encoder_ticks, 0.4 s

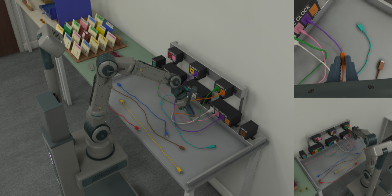R joints 0 9 -21 111 -21 37 45, 524 -222 142, 31 -40 -86, -77 -64 2, 9. Torso joints 331. Base. Camera -366 -1210 1279, 41 67 -62, 84 -54 -2
2046,2148,1812,3307,1807,2467,2557,9,331,0,0,2048

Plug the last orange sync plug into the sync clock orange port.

2216,2209,1899,3232,2030,2414,2132,0,331,0,0,2048
